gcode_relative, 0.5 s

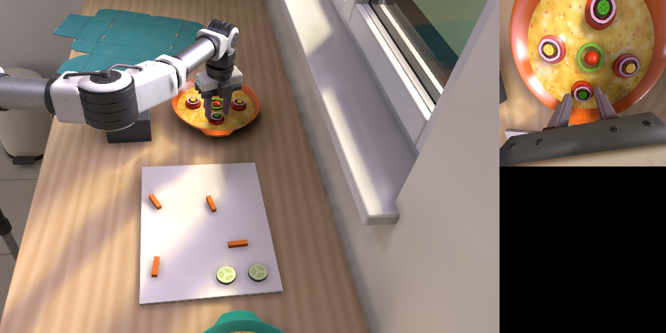R 775 258 51, 0 -1 -100, 87 49 -1, 41. Base. Camera 802 -685 815, 6 70 -71, 100 1 10

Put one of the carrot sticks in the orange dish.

G91 G1 X2.3 Y-95.9 Z25.8 A0.2 B0.4 C-1.9 S22.3
